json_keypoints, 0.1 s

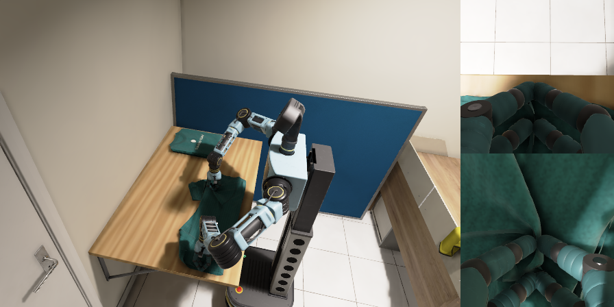R 404 -187 34, 0 0 -100, 95 33 0, 0, tips 18 -8 132, 19 7 133, -19 3 132, -19 -6 132. L 340 326 34, 0 42 -91, 100 0 0, 0, tips 18 2 131, 19 -7 133, -19 -11 131, -19 3 131. Base. Camera 179 992 1259, 9 -78 -62, -98 -18 8
{"right": {"points": [404.0, -186.5, 154.3, 394.1, -189.9, 34.4, 413.0, -183.4, 34.3], "thumb": [18.5, -8.1, 132.3], "index": [18.6, 7.1, 132.6], "middle": [-18.6, 3.2, 132.3], "ring": [-18.6, -5.8, 131.8]}, "left": {"points": [339.4, 276.2, 143.4, 349.6, 326.4, 34.4, 329.6, 326.5, 34.4], "thumb": [18.4, 1.8, 131.2], "index": [18.6, -7.0, 132.7], "middle": [-18.6, -11.5, 131.0], "ring": [-18.6, 3.5, 130.7]}, "base": [0.0, 0.0, 0.000]}

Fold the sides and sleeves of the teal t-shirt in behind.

{"right": {"points": [404.9, -187.2, 153.4, 396.0, -190.5, 33.4, 414.8, -183.7, 33.5], "thumb": [18.3, 24.7, 109.4], "index": [18.6, -37.5, 93.8], "middle": [-18.6, -39.6, 92.3], "ring": [-18.6, 35.8, 94.9]}, "left": {"points": [343.3, 276.5, 140.3, 353.8, 326.8, 31.4, 333.4, 326.9, 31.3], "thumb": [18.1, -28.2, 108.8], "index": [18.6, 36.8, 93.7], "middle": [-18.6, 30.4, 98.1], "ring": [-18.6, -35.6, 95.3]}, "base": [0.0, -0.1, 0.000]}
